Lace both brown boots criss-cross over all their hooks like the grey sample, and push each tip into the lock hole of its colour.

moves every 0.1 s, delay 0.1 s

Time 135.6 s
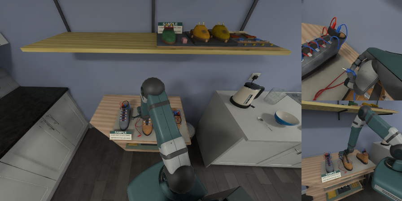C544 R466696403479596517485479597001t518534607i519555608m506546562e496572337 E475544

R519475479499504502500t501512494i502489493
R520483482499505502500t501514492i501487491
R518490487499504502500t502515491i503486490
R511496494500503501500t501514492i503487491
R504499498t501510495i502490494
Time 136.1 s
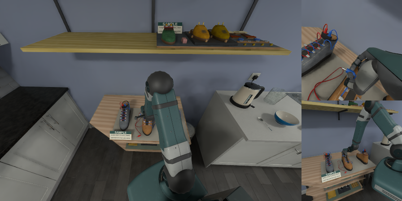C544 R475686394477596518492480598001t519534607i519555608m506546562e502560328 E475544

Rt500509496i502491495
hold
Rt500509495
R502500500
R509499496499503501500
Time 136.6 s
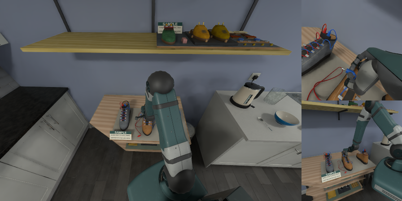C544 R475686394477596518492480598001t518534607i520555609m506546562e502560328 E475544

R518499493499506503500
R529502493499510505500
R536508495498514507500
R538514499498516508500
R536519502498516509500
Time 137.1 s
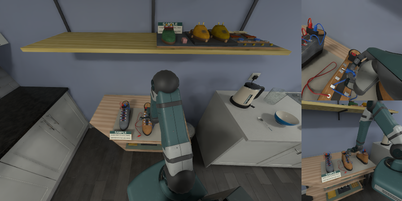C544 R488688392472594520510482598001t518534607i520555609m506546562e507559328 E475544

R533523502498516510500
R531526501498517510500
R531528504499516510500
R530528511499516510500
R526525521500514509500
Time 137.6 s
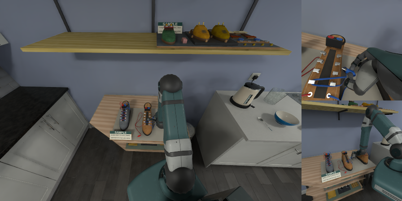C544 R503700393462589527541490591001t518534607i520555609m506546562e514569339 E475544

R519519531500511508500t501511495i501490494m500499501
R509508537500507505500t501512494i501488493
R498497539499502503500t501514492i501487491
R491484533499498500500t502516491i500485490
R488472523499496498500t502518490i502484489
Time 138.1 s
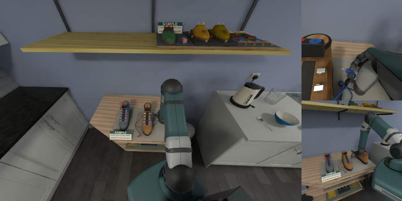C544 R507705410457585531553496585000t517534607i519554608m506545563e518579345 E475544

R489463507498494496500t501514493i502487492m500501499
R491460494498493494500t501509495i502491494
R488461485497490492500
R483465480496488491500t501511494i500489493
R476471478496486491500t502514493i499488493
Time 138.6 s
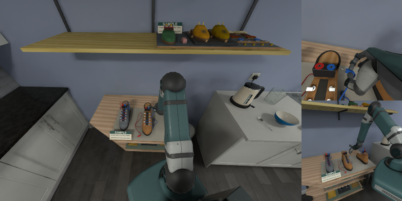C544 R502687410462590522541494591001t517534607i523554608m506546562e516565335 E475544

R471477477496485491500t502515492i498487492
R465485479497483491500t504517490i499486490m500499501
R460491481497483492500t504518489i503483488
R457500486497484494500t503519488i504482487
R457508492498486495500t502517490i504484489
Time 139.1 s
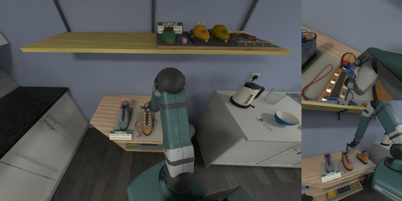C544 R486678399473596508513495599000t518535607i519554609m506545563e510554323 E475544

R458517497498487496500t501519489i504482487
R461523500499489497500
R466529499499492499500t501517490i504484488
R472534499500494499500t502519489i504482487
R477536504500495500500
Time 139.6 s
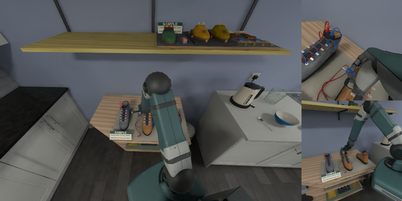C544 R467689397478597500493498600000t518535607i519554609m506545563e500561328 E475544

R481536511500497500500t501517490i504484488
R487529522t501513493i503487491m500501499
R495520532500501500500
R505505537500504500500t501515492i504485490
R512491536501505501500t501517490i504483488
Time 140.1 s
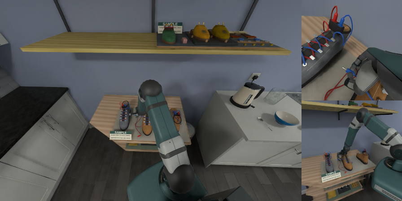C544 R461704408478598499491499600000t518535607i519554609m506546562e494576339 E475544

R512475525501504500500t501516491i504484489
R508464512t500512494i503488492
R506458499t499509496i502490494
R507459491500501500500t499510495i502489493
R512462486500502500500t500512494i503488492
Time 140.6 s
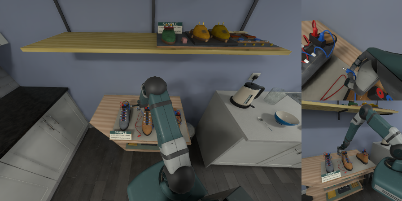C544 R465689415478598501495498600001t517534607i519554609m506546562e498571336 E475544

R517463484500502500500t501514492i502486490m500500501
R521464483500503500500t502516491i502485489
R522464484500503500500t502517490i504483488
R523462487499503500500t502519489i504482486
R522461490499503500500
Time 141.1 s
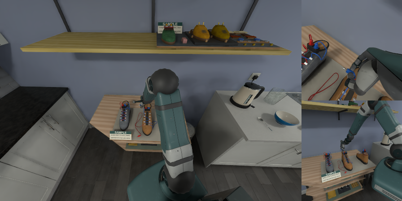C544 R475670407478597503500497600000t517535607i519554609m506546563e505555323 E475544

R519464492500503500500
R516470494500502500500t502518489
R509482497
R504493500499501500500
hold
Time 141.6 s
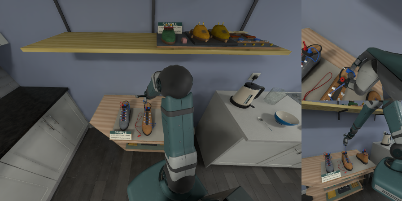C544 R482656404478597503504497600000t517535607i519554609m506546563e511546311 E475544

hold
hold
R500500499
hold
R500500500
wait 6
R499496500503502502500
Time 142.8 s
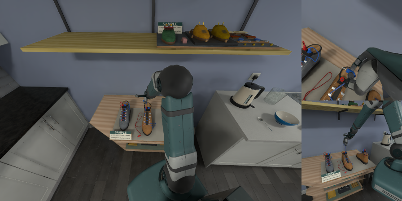C544 R482656404478597503505498600000t517535607i519554609m506546563e511546311 E475544

R498492500506504505500
R497487500509506508500
R497484500510507511500
R497482500511508513500t501518490
R497481500511508514500
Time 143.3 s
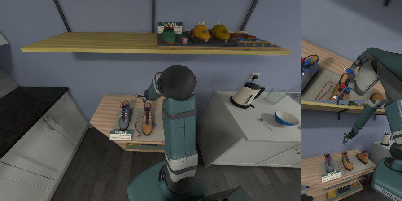C544 R480650405466592518515486598000t517535607i519554609m506546563e511545307 E475544

R496480500511508514500
R496480500510507515500
R496479500510507515500
R496476501510506516500
R495473500509506516500
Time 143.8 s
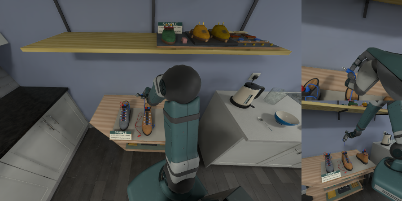C544 R478639406448576540533475591000t516535607i519555609m506546563e512543302 E475544

R495471500508505516500
R496467500508504517500i505481485
R497464500507504517500
R499460499506504517500
R501455498506504517500
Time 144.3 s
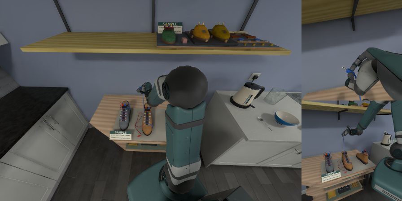C544 R475622407433551554548475584000t516535607i519554609m506546563e513540297 E475544

R506449497504503512500
R512446496502503506500
R521448494501504502500
R530455492500506500500
R541468492500508500500
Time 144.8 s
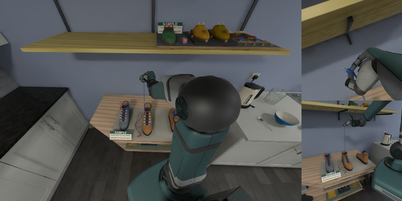C544 R481595405430538561557479579000t516535607i519554609m506546563e518537280 E475544

R549482491500510500500
R554497492500511500500
R556507494500512499500
R555514499499511495500
R552519504497510491500
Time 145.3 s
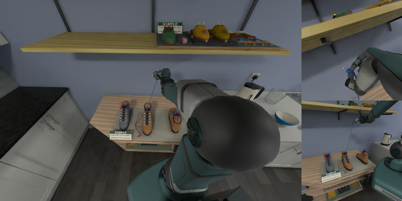C544 R507590401443538573571478567000t516535607i519554609m506546563e520537267 E475544

R545522507496507486500t501517490
R537522509495504483500
R529523508494502482500
R525523507493501482500
R522524505493500482500
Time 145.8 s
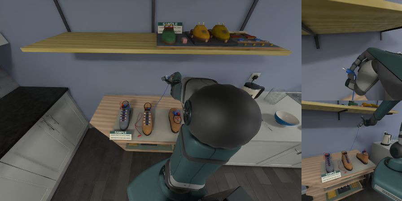C544 R526602405462557573569464563000t516535607i519554609m506546563e520536273 E475544

R521526504492499482500
R520529503492498482500
R520532502492498482500
R520537502492497483500
R519540504492497483500
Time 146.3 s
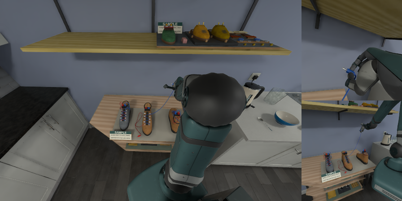C544 R537618406481576563553454571000t516535607i519554609m506546563e522537283 E475544

R517539509492496483500
R514536515492495483500
R509529523492493484500
R504522530492492485500t500516492i504482486
R499513535492491485500t500513494i504484488
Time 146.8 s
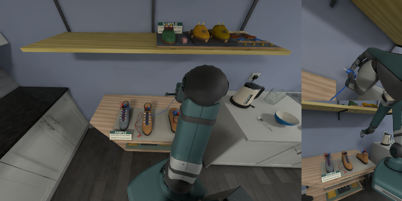C544 R545636414500587550531452582000t516535607i519554609m506546563e526542300 E475544

R495508537493490485500t500515492i504483486
R489503539494489486500t501517491i504481485
R485500541494488487500t502517490i505481484
R478498543495488487500
R471497544496487488500i504481484
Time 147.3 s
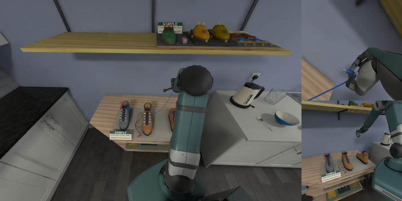C544 R541640433514591540503459591000t514535607i519554609m506546563e527549315 E475544

R463495541497488491500
R457492536499490495500
R453485527501491498500
R451477517503492500500
R453469506504493500500t503516492i504482486
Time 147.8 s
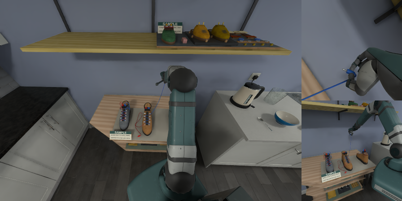C544 R521635452516590540480463591000t514535607i519554609m506546563e521556326 E475544

R456463498504493500500t502511494i503486489m500500499
R457462491504493501500t502508496i502489492
R456464488503493501500
R452472486502493501500
R450482485501492500500
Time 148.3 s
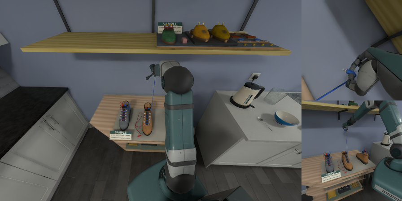C544 R498617449510587548469457585001t514534607i519554609m506546562e515551320 E475544

R453499479500492500500
R461515471498493499500t502509496m500500501
R476528465497494498500
R491537464496496497500t502511495i502487491
R504544468495497495500t503513494i503486490
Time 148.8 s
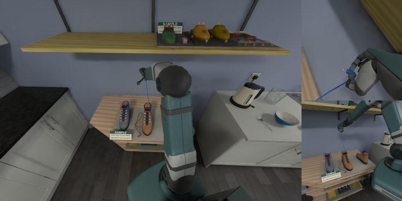C544 R480622436506588547458460581001t514534607i519554609m506546563e511547313 E475544

R511548474494497493500t503515492i503484488
R514550478494496490500t503514493i503485489
R514550479494494487500t502510496i503488492m500500499
R511544478495492486500t502508497i502489493
R507537478495491486500
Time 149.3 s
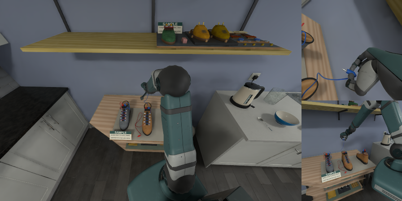C544 R486647422518590540446475581001t515534607i519554609m506546562e510548314 E475544

R504528482495491488500t502509496
R503520487496493491500
R502511493
hold
R500500499500500500500
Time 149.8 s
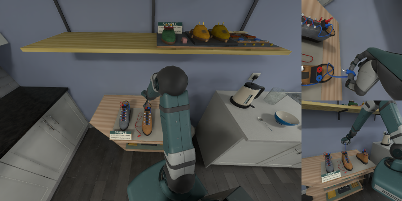C544 R488658415528589537435489575001t515534607i521554609m506546562e510550316 E475544

hold
hold
hold
hold
hold
